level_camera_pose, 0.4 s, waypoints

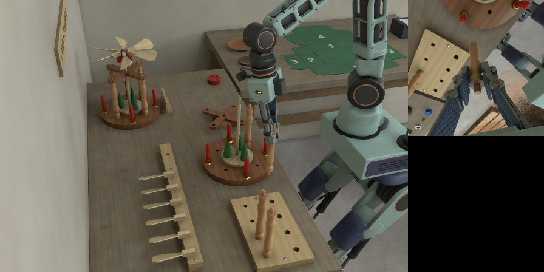R 187 699 999, 18 98 -11, 48 1 88, 21. Base. Camera 900, 0 58 82, 100 1 0
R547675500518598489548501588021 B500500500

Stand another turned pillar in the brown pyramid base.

R541679520519598490548500588000
